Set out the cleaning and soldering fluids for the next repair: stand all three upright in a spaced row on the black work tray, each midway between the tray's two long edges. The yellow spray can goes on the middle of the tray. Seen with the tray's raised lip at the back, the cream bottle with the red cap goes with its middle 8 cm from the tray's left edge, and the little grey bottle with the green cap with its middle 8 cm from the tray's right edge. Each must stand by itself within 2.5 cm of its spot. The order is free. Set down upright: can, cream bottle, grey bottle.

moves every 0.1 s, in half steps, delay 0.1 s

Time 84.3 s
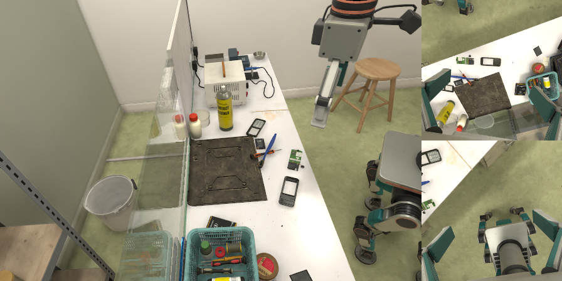C544 R601598459500600500551500586144e655538523 L555583359500600500449500414144e615514300

hold
R500506500 L498506500
R498522500500500498500e495512503 L499520502500500498500e493514506
R499542502e486526509 L497540503e487534505
R497562503497500497500e477544518 L495560503497500497500e480558501
R495572503497500497500e472556523 L493572504497500497500e471584488
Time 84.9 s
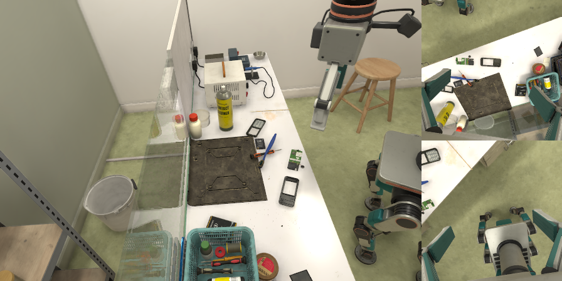C544 R601602459501600500551500586144e653542524 L554587359501600500449500414144e613519300

R496570501e471560523 L496570501e467600481
R500566500500500498500e468562522 L494580501497500495500e458602487
R500560498e468560522 L489594505493500489500e448592506
R500560500e468562522 L482616510490500482500e433580528
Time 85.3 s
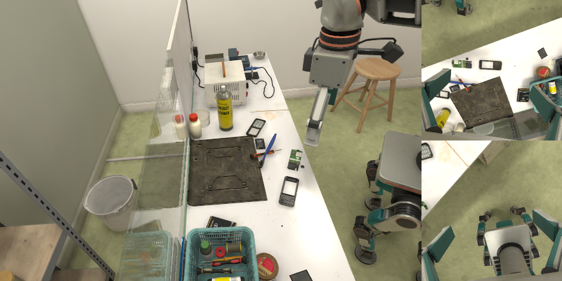C544 R600614459502600498551500586144e648552528 L553600359503600498449500414144e606535298

R500560500e468562522 L478630513487500478500e424572543
R500554500e470560521 L480630513487500478500e424568544
R502550500e472556519 L484626510487500478500e428568544
R502548500e473554517 L487624507487500478500e430570541
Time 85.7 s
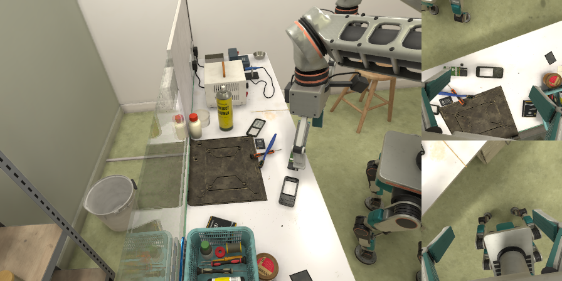C544 R600624459503600498551500586144e643562531 L550621361514599491449500414144e594546305

R504546499500500502500e475552514 L491622504489500478500e433570540
R502540500e478546513 L495612503489500480500e440568535
R501528498503500503500e481536508 L497588503492500485500e457560527
R501512498503500503500 L500554500494500491500e475542516
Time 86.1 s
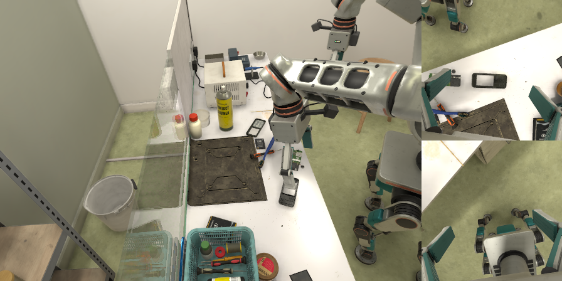C544 R600631459502600499551500586144e639570534 L548640362526595485449500414144e584557311

R503502497 L500526500
hold
R502498500
hold
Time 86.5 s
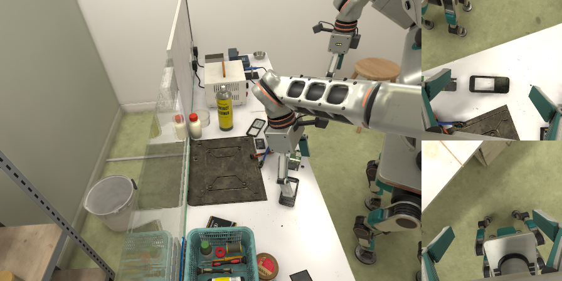C544 R601631458500600500551500586144e639570534 L548644362528594483449500414144e583560312

hold
hold
L487494513503496503460e491512496
L472486531506494507460e484514502
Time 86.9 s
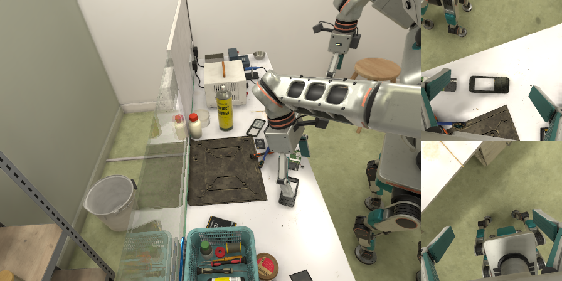C544 R601631459500600500551500586144e639570534 L548645362529594483449500414144e582560312

L447476555509488514460e475506518
L430466576510484518460e474488539
L414456590512480524460e474476555
L408452600512478526460e474470564
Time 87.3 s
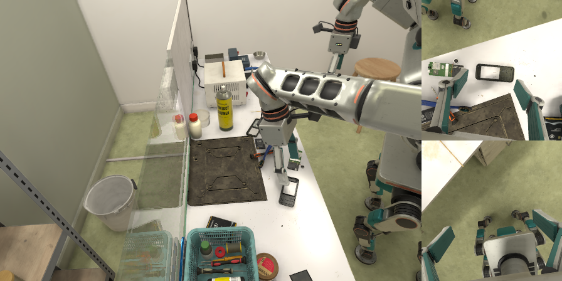C544 R601632459500600500551500586144e639571534 L540640371522597489455500411088e578559317

L403452603513478528468e469480563
L401450603511478530500e459500555
L401450603511478530500e457510551
L401452603511478530500e453518552
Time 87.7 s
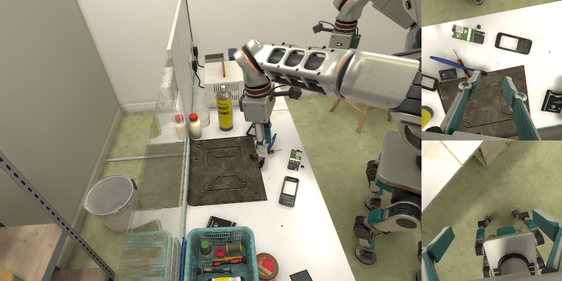C544 R601631459500600500551500586144e639571534 L525632387509600496466499406046e572558327

L401454603511476530500e450522557
L401456605510478533500e447528564
L398464606508476533500e443536571
L396476607508478533500e443540579
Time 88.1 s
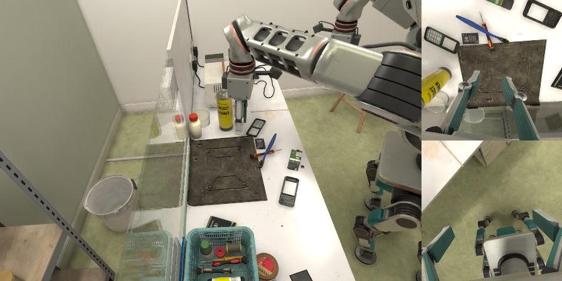C544 R601632459500600500551500586144e639571534 L509625404492600501478500402046e564561338

L394488607505476532500e445542589
L396500607505478532500e452538595
L401512601503478532500e454546595
L409522593503480530500e466540590
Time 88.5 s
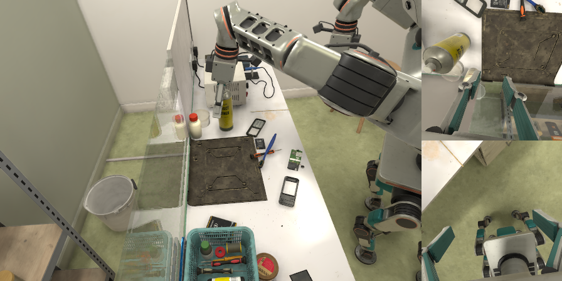C544 R601631459500600500551500586144e639570534 L492623421476597502491499400046e555567354

L427524575502484524500e474538574
L447520554502488518500e481532552
L470512532e487526526
L485506514e494516508
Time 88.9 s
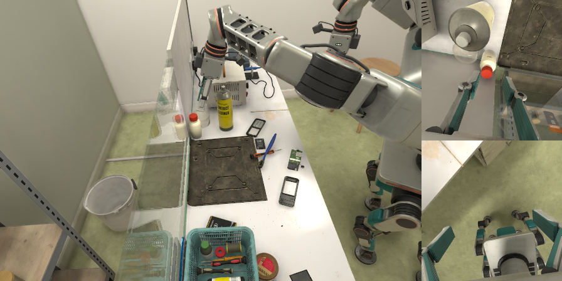C544 R601632459500600500551500586144e639570534 L481626433465594500500500400046e551573365

L495504503501500504500e496508499
Le499504494
L500500500
hold
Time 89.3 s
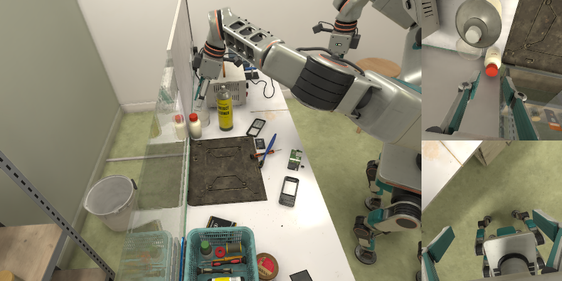C544 R601632459500600500551500586144e639570534 L480627434463593500501500400046e551574365

L496508501500500498500
L488522501499500494500e488528509
L480540501500500492500e481548515
L475558500500500492500e477560514
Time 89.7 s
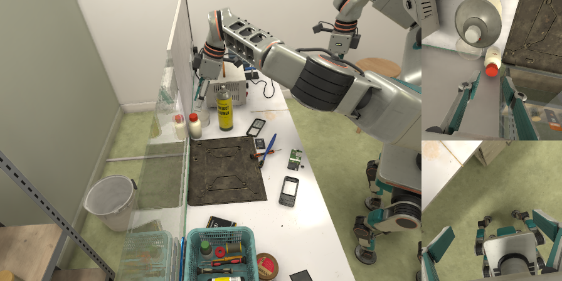C544 R601632459500600500551500586144e639571534 L479628434464593500501500400046e550577366

L473564498e478556511
L479556499e483544508
L484544500
L488532501500500500500
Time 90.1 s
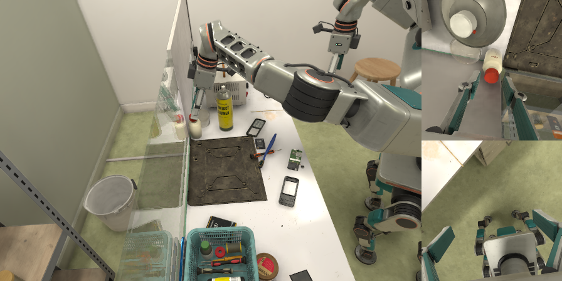C544 R601632459500600500551500586144e639571534 L475638434467594500501500400046e547585367

L492522500
L496516501
hold
hold
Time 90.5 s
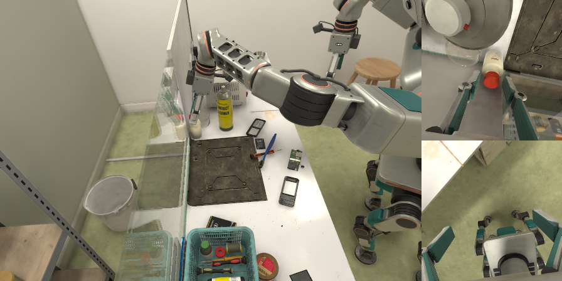C544 R601632459500600500551500586144e639571534 L473642434467595500501500400046e546587368

L500498498500500500480
hold
hold
hold
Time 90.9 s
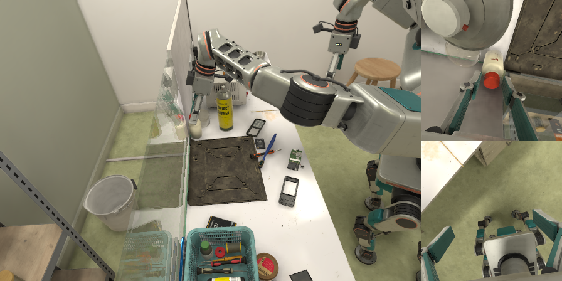C544 R601632459500600500551500586144e639571534 L473641434467595500501500400030e546587368

hold
hold
L500500500500500500495
hold
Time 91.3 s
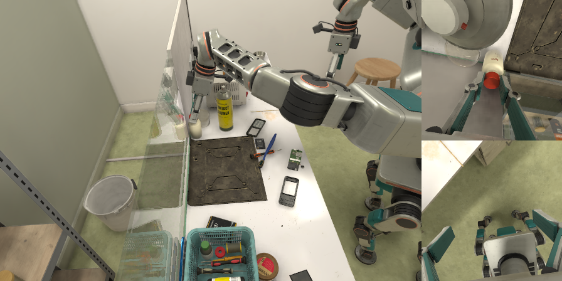C544 R601632459500600500551500586144e639571534 L473641434467595500501500400030e546587368

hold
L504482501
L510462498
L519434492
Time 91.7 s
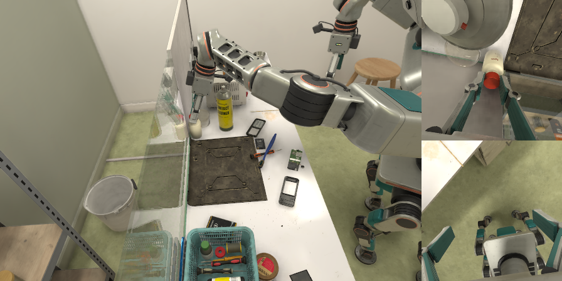C544 R601632459500600500551500586144e639571534 L474641434467595500501500400030e547586368

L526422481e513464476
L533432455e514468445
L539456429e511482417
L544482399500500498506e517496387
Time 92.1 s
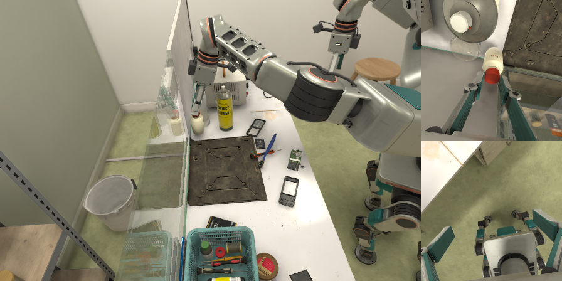C544 R601632459500600500551500586144e639571534 L478629430467594500501500400029e549580360

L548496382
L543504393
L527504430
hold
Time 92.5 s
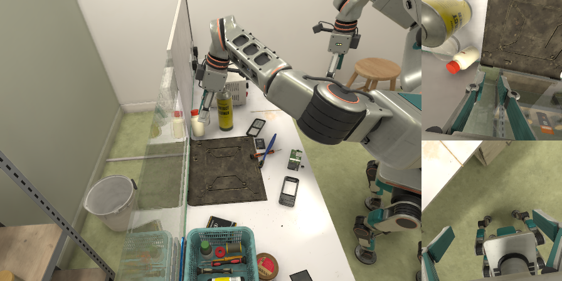C544 R601632459500600500551500586144e639571534 L485628413467594500500500400027e552581342

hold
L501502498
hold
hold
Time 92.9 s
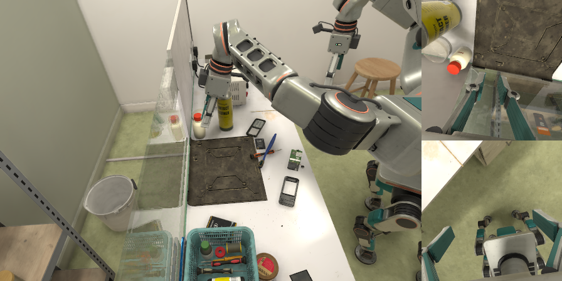C544 R601632459500600500551500586144e639571534 L486628411467595500501500400027e552581341

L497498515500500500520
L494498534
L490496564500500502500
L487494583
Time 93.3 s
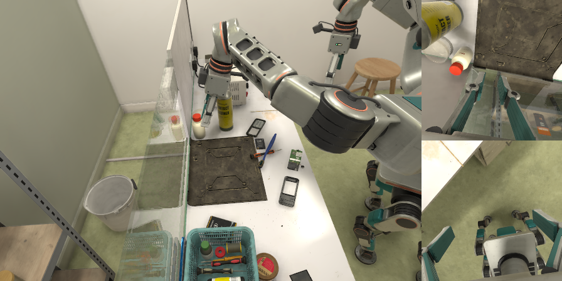C544 R601632459500600500551500586144e639571534 L485628413468595500501500400045e551580345

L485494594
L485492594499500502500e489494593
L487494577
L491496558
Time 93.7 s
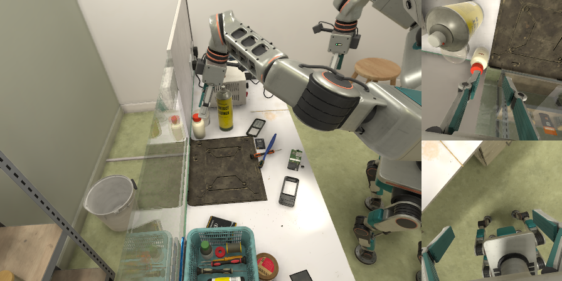C544 R601632459500600500551500586144e639571534 L483627428467594499501500400047e549578360

L495498532500500502500
L497498515
hold
hold
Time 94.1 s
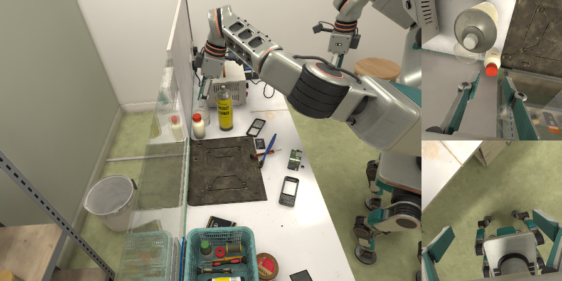C544 R601632459500600500551500586144e639571534 L482626434466594499501499400047e549578364

hold
L500500500
L498506500
L492520500
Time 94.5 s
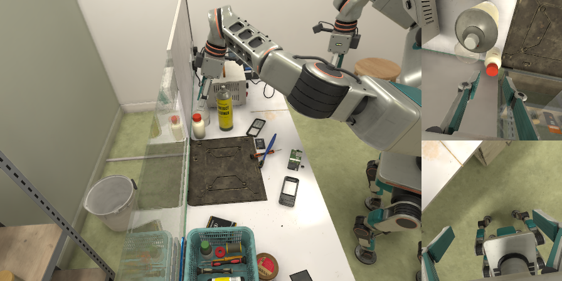C544 R601632459500600500551500586144e639571534 L482627434466594499501500400047e549578364

L485542499
L479560497
L479566497
L481558498
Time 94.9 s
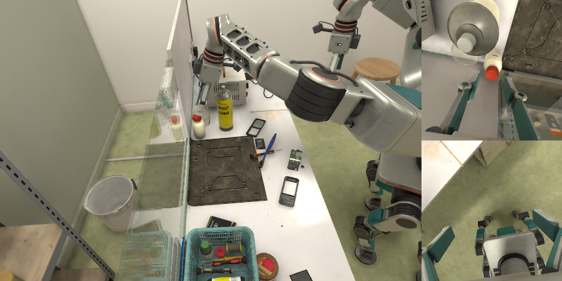C544 R601632459500600500551500586144e639571534 L479635433466594499501499400047e548582364

L485546499e490530500
L487534499
L492524500
hold
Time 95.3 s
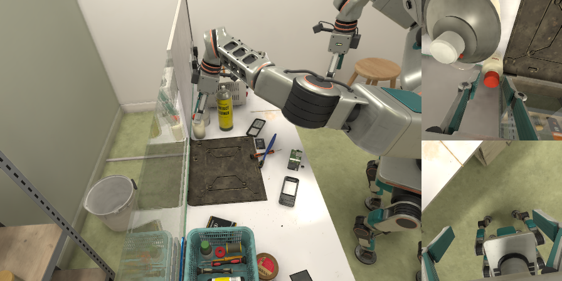C544 R601632459500600500551500586144e639571534 L477641433466594499501500400047e547586364

L498506500
hold
L500502500500500500479
hold
hold
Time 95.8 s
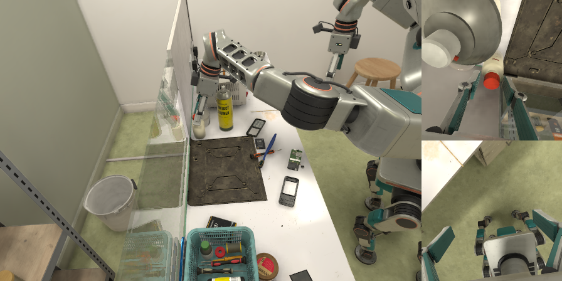C544 R601632459500600500551500586144e639571534 L477642433466594499501500400047e546586364

hold
hold
L500498500500500500493
hold
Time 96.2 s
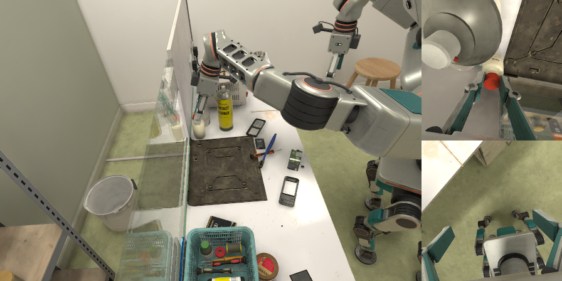C544 R601632459500600500551500586144e639571534 L477642433466594499501500400030e546586364

hold
hold
L504482501
L508462500
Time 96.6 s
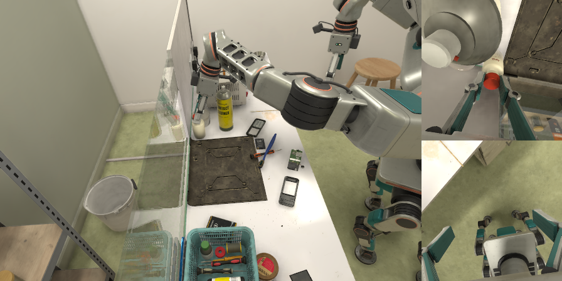C544 R601632459500600500551500586144e639571534 L477642433466594499501500400030e547586364

L513436495
L519422485
L525432459
L532454433e513482425
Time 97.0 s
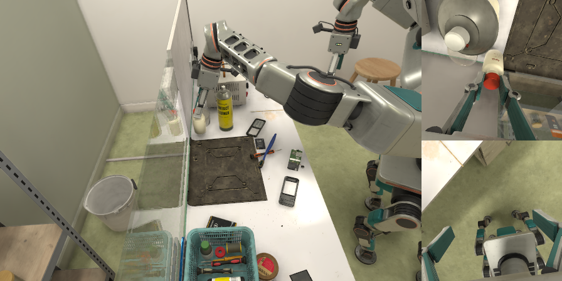C544 R601632459500600500551500586144e639570534 L479632432466594500501500400030e549580362

L538480401
L542496381
L546502370
L549506365e536522364
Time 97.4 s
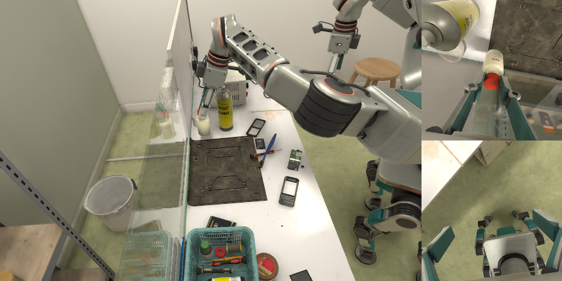C544 R601632459500600500551500586144e639571534 L485628417465594500501500400030e552580343

L548508363e541534367
L548508363
L547506366
L546508372
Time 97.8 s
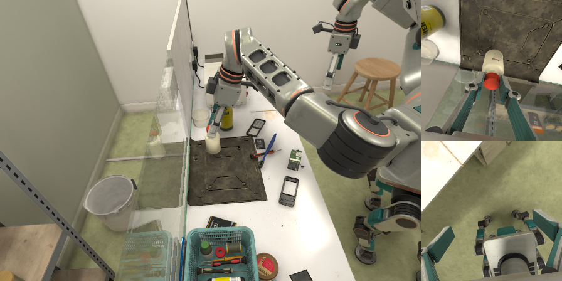C544 R601632459500600500551500586144e639571534 L493629395465594500500500400030e559586322

L540522390
L531540415
L520548446
L510546471
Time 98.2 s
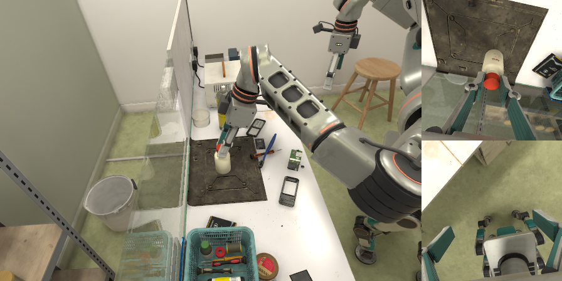C544 R601632459500600500551500586144e639571534 L499633378466594500501500400030e566593308

L504532489
hold
hold
hold
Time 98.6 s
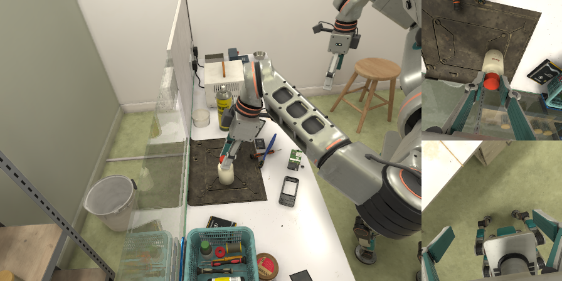C544 R601632459500600500551500586144e639571534 L500638375466594499501500400030e567595307

L500500500
hold
L500504500
L500510500
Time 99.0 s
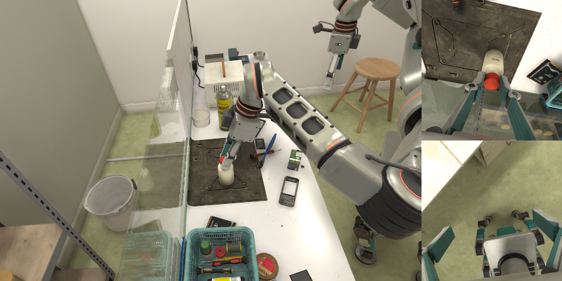C544 R601632459500600500551500586144e639571534 L500638375466594499501500400030e567595307

L502514500
L500516500
L500512500
L500510500
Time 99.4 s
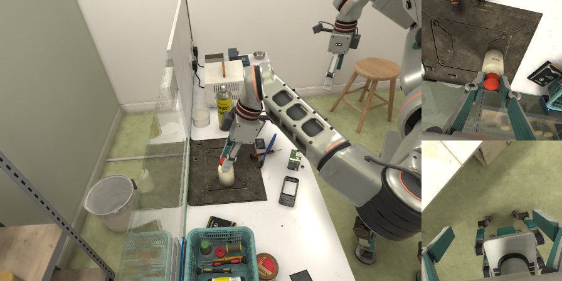C544 R601632459500600500551500586144e639571534 L500641375466594499501500400030e567595307

hold
hold
L500500500500500500518
hold
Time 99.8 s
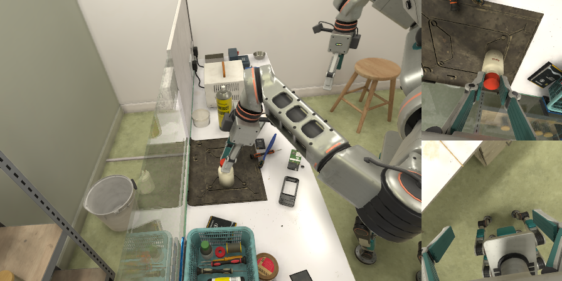C544 R601632459500600500551500586144e639571534 L500641375466594499501499400030e567596306

L500500500
hold
hold
hold
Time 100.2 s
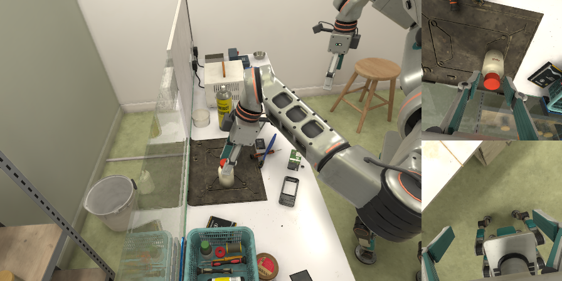C544 R601632459500600500551500586144e639571534 L500641375466594499501499400048e567596306

L506484501e500504498
L512464499
L519444492
L517434477500500500481
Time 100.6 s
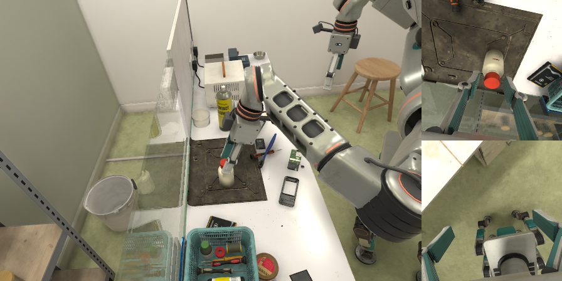C544 R601632459500600500551500586144e639571534 L501638375466594499501500400048e568595306

L507446453501500498500
L493468426501500496500
L476492399500500492500
L466508383500500490500
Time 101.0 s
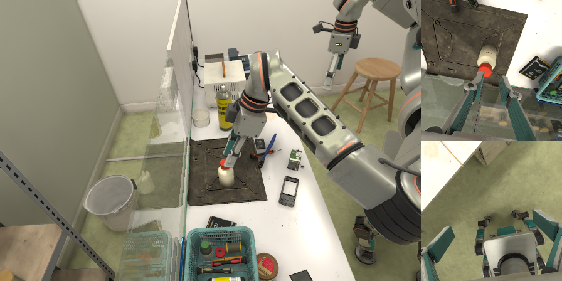C544 R601632459500600500551500586144e639571534 L502630367467594500501500400029e571596302

L460516372500500490500
L461520367500500490500
L460520366498500490500
L461520367498500490500
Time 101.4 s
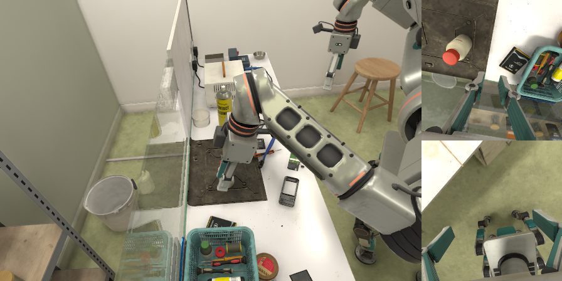C544 R601632459500600500551500586144e639571534 L496633347473596501500501400029e575601298

L460518374498500492500
L465516385498498492500
L472512408
L481508435
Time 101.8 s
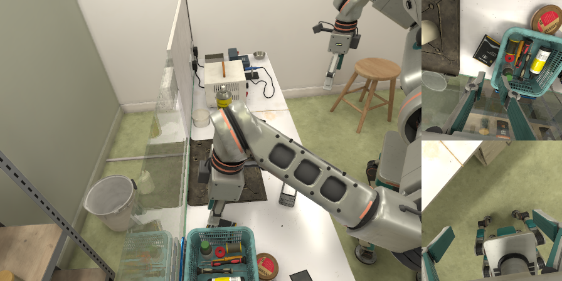C544 R601632459500600500551500586144e639571534 L489636327478598501500501400029e576603296

L487504462498500499500
hold
hold
hold
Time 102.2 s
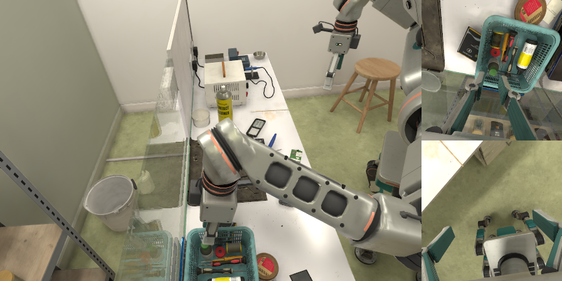C544 R601632459500600500551500586144e639571534 L487636320480598500501500400029e576602297

L500500500
hold
L498508500500502500500
L493520497500504500500
L491536496500506500500
